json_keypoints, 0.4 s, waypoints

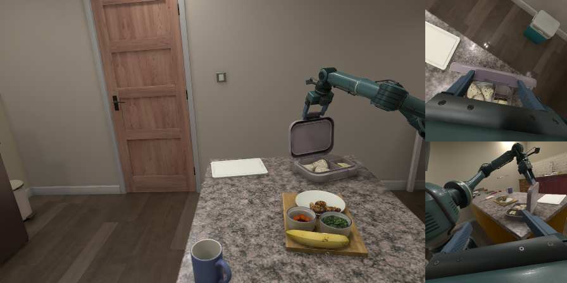R 383 -75 255, -27 96 -7, 96 27 1, 110. L 520 373 262, 38 -15 -91, -38 -93 -1, 90. Base. Camera -220 1544 597, 76 -57 -32, -62 -78 -7
{"right": {"points": [415.7, -190.6, 263.6, 320.7, -93.1, 254.6, 445.8, -57.7, 256.0]}, "left": {"points": [473.6, 391.1, 371.4, 498.8, 322.5, 261.6, 540.4, 423.9, 262.5]}, "base": [0.0, 0.0, 0.000]}

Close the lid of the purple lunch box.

{"right": {"points": [415.6, -190.6, 263.6, 320.6, -93.1, 254.6, 445.7, -57.7, 256.0]}, "left": {"points": [463.6, 395.1, 372.2, 489.9, 327.9, 262.5, 530.3, 426.5, 263.6]}}
